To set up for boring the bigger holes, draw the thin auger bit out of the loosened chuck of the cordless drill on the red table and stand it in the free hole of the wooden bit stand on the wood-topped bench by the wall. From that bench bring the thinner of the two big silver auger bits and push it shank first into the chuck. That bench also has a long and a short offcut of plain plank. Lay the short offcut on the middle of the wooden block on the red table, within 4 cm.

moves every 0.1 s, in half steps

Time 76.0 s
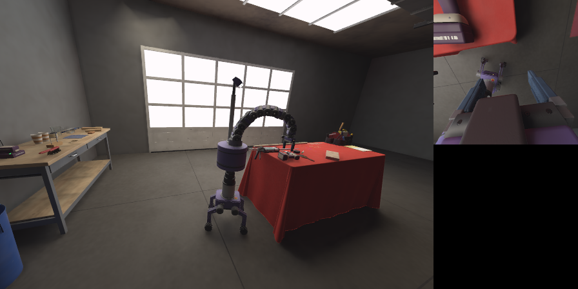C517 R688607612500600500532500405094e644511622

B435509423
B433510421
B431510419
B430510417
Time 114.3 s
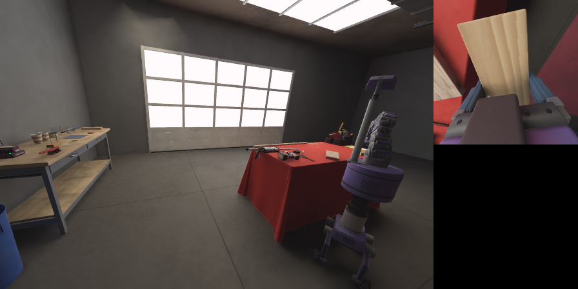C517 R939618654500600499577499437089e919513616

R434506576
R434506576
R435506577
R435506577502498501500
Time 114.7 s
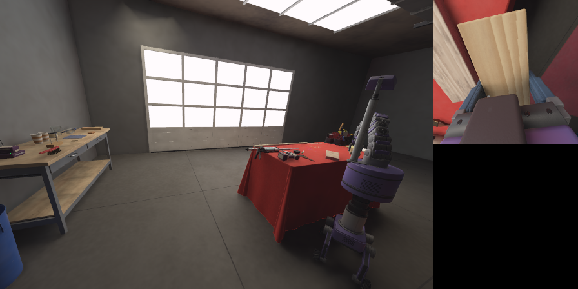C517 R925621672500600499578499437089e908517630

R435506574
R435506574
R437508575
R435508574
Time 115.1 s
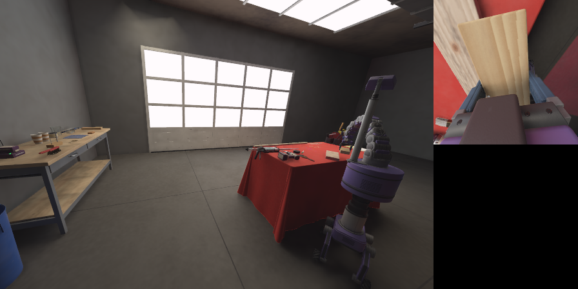C517 R910624689500600499578500438089e896523644

R438506574503498500500
R441512566
R449514562
R460528545
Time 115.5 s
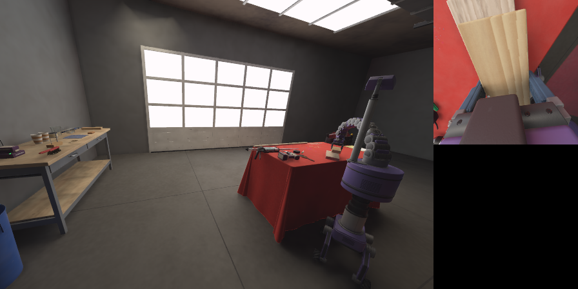C517 R897628704500600499579500439089e886530655

R475538529
R486538512
R496532502
R501522498
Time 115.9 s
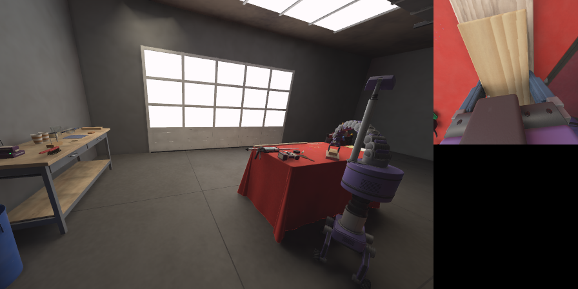C517 R894637707500600500579500439089e883538660

R502512497
R502502497
R501496496
hold
hold
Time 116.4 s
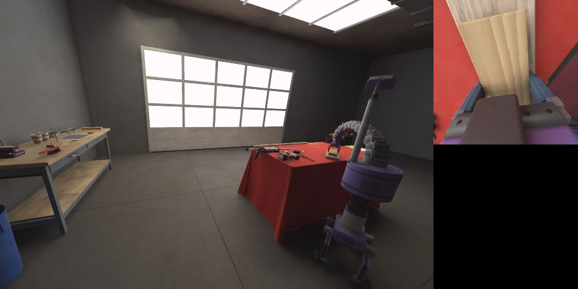C517 R895639707500600500579500438089e884540660

hold
hold
R502494497
R503494495
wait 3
R500496497
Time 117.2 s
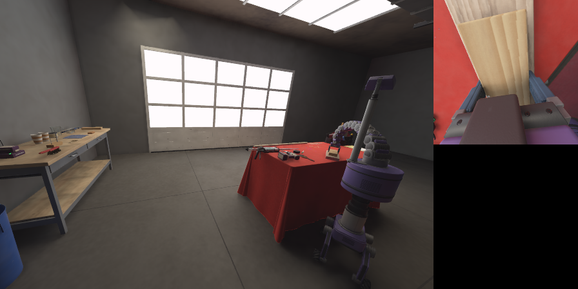C517 R895639707500600500579500438089e884540660

R500498497
R500500497
R500502497
hold
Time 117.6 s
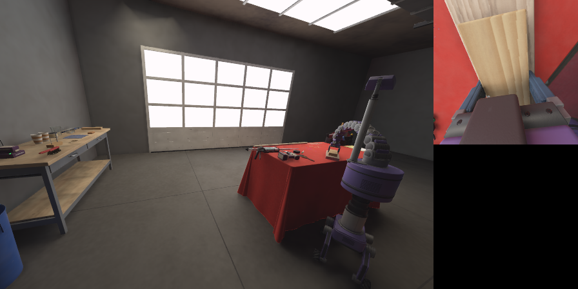C517 R895639707500600500579500439089e884540660

hold
R500504497500500500510
hold
hold
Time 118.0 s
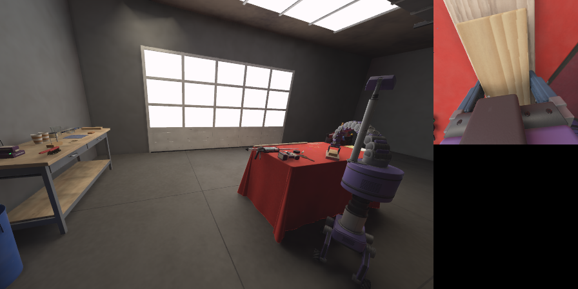C517 R895640707500600500579500438094e884541661

hold
hold
hold
R501482498
R502466497
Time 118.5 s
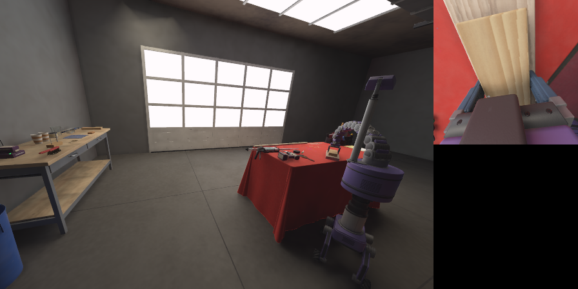C517 R895639707500600500579500438094e884540660

R501456496
R500454497
R501450498
R501442498
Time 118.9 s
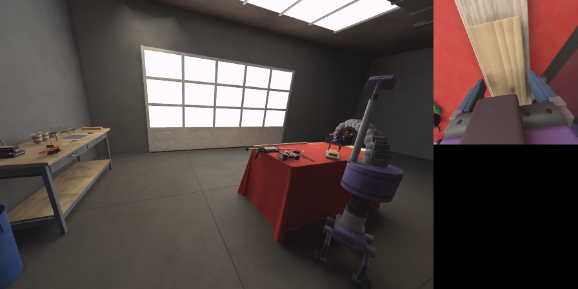C517 R895629707500600500579500438094e883534658

R500426497
R500412497
R501410498
R500420497
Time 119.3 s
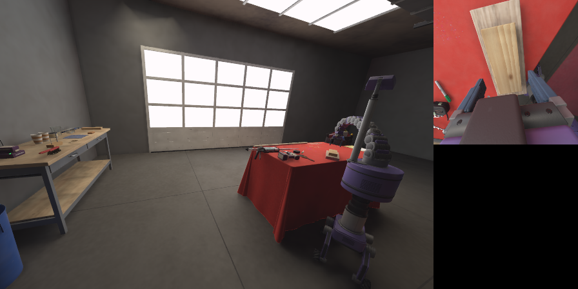C517 R895612707500600500579500438094e883523654

R500442497
R500460497
R501476498
R501490498
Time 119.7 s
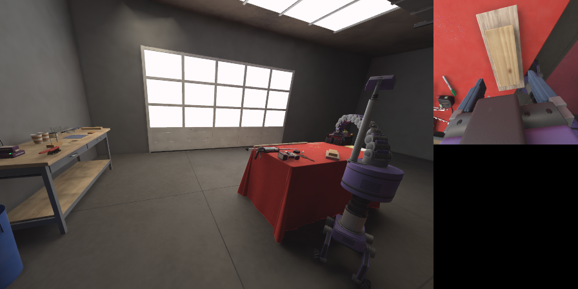C517 R895602707500600500579500438094e882519653

hold
hold
hold
hold
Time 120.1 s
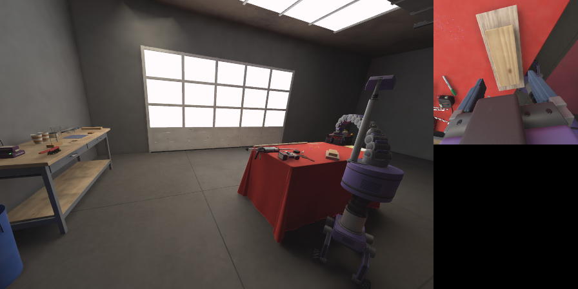C517 R895602707500600500579500438094e882519653

hold
hold
hold
hold
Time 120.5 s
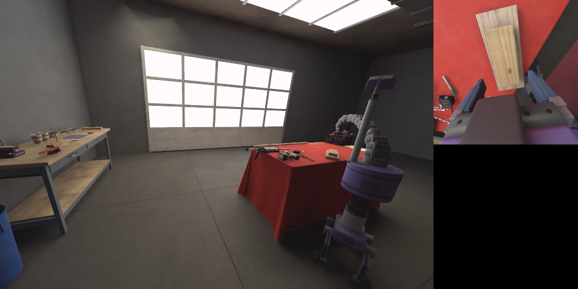C517 R895603707500600500579500438094e882519653

done
